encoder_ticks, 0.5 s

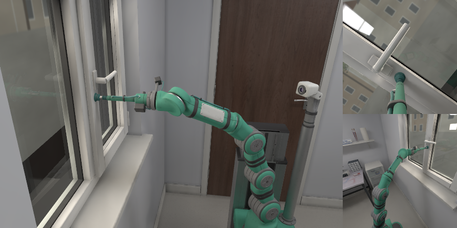R joints 65 17 -6 53 -58 42 -105, 255 -721 1403, 0 -100 0, -71 1 -71, 40. Torso joints 273. Camera 1185 -314 1754, -91 -12 -39, -13 99 1
2785,2236,1983,2654,1390,2522,858,40,273

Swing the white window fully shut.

2788,2246,1982,2642,1391,2521,855,40,273
